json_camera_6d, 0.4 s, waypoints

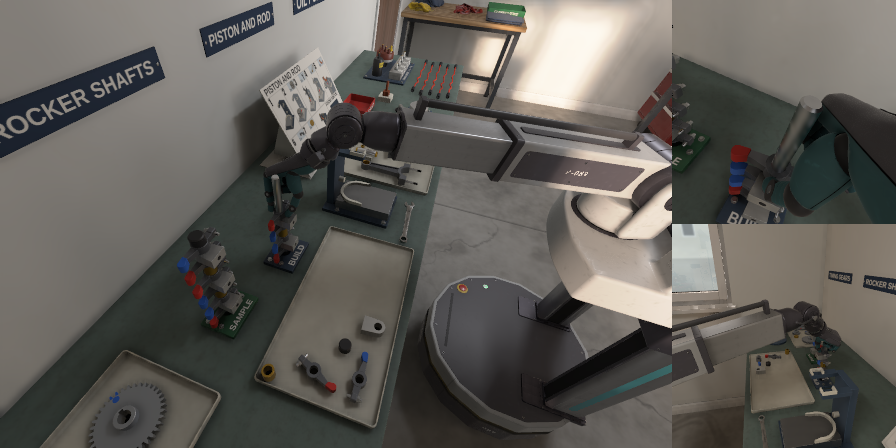R -127 -34 672, -17 89 43, -93 -28 22, 10, tips 15 24 122, 16 65 123, 7 32 70, -8 28 65, -17 31 57. Base. Camera 624, 4 -69 -72
{"arm": {"position": [-0.127, -0.034, 0.672], "rotation": [-0.317, 0.366, -0.875, -0.933, -0.285, 0.219], "gripper": 0.010, "thumb": [0.015, 0.024, 0.122], "index": [0.016, 0.065, 0.123], "middle": [0.007, 0.032, 0.070], "ring": [-0.008, 0.028, 0.065], "little": [-0.017, 0.031, 0.057]}, "base": [0.000, 0.000, 0.000]}

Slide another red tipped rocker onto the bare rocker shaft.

{"arm": {"position": [-0.124, -0.041, 0.668], "rotation": [-0.325, 0.365, -0.873, -0.930, -0.290, 0.225], "gripper": 0.018, "thumb": [0.015, 0.018, 0.122], "index": [0.015, 0.074, 0.123], "middle": [0.007, 0.032, 0.072], "ring": [-0.008, 0.029, 0.067], "little": [-0.017, 0.031, 0.058]}, "base": [0.000, 0.000, 0.000]}
